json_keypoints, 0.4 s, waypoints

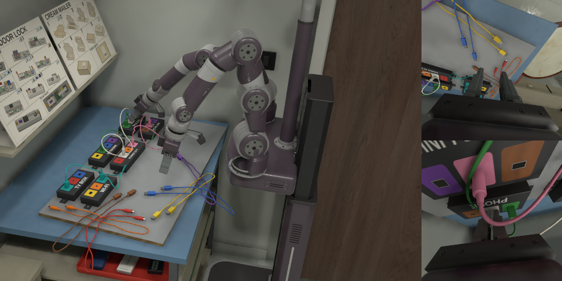R 637 -273 68, 63 -4 -78, 9 100 2, 11. L 330 263 203, 24 2 -97, -10 99 -1, 36. Base. Camera -19 1512 1074, 14 -85 -51, -98 -19 6
{"right": {"points": [561.5, -268.6, 162.0, 635.1, -288.9, 68.1, 638.0, -257.6, 68.8]}, "left": {"points": [300.7, 261.2, 319.9, 326.7, 291.4, 203.2, 332.5, 235.2, 203.7]}, "base": [0.0, 0.0, 0.000]}

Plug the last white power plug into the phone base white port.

{"right": {"points": [552.7, -268.9, 174.6, 625.7, -296.4, 80.5, 629.9, -250.2, 81.6]}, "left": {"points": [352.8, 195.5, 295.4, 391.0, 223.1, 181.5, 388.2, 166.7, 180.9]}, "base": [0.1, 0.0, 0.000]}
